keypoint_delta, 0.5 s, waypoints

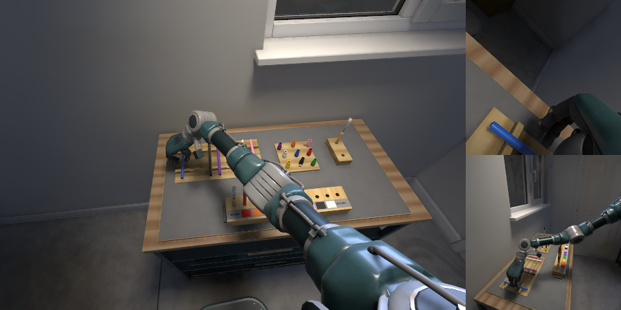R -201 653 482, -1 99 12, -99 0 -12, 18, tips 14 30 124, 24 63 125, 6 63 125, -10 40 66, -22 39 60. Base. Head -10 52. Camera 716, 0 79 61, 100 0 0

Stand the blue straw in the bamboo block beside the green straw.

R500528499506500499497500500t500500500i500499500m500499500r500500500l500500500 B500500500
